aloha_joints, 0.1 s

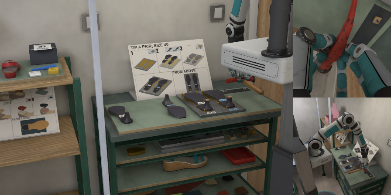R joints 21 50 104 -21 26 43, 530 -221 104, -3 -16 -99, 71 -69 9, 16, tips 0 -30 145, 7 0 146, -1 4 146, -9 11 141, -28 -14 146. Torso joints 882. Base. Camera -843 1060 665, 83 -45 -34, -49 -87 -3
[0.365, 0.865, 1.817, -0.369, 0.452, 0.745, 0.10, 0.000, -0.030, 0.145, 0.007, 0.000, 0.146, -0.001, 0.004, 0.146, -0.009, 0.011, 0.141, -0.028, -0.014, 0.146, 0.882, 0.000, 0.000, 0.000]

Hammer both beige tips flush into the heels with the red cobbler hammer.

[0.347, 0.980, 1.737, -0.564, 0.461, 0.931, 0.13, 0.000, 0.001, 0.126, -0.032, 0.010, 0.103, -0.023, -0.031, 0.103, 0.009, -0.013, 0.116, 0.014, 0.005, 0.114, 0.882, 0.000, 0.000, 0.000]
